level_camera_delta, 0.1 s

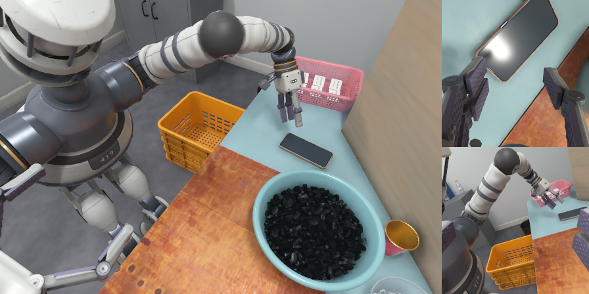R -167 292 166, 45 7 89, 81 38 -44, 120. L 223 561 600, 24 87 -44, 21 -49 -85, 62. Camera 656, 0 76 65, 100 0 0

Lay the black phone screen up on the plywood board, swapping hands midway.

R500500500 L504506500499497500497
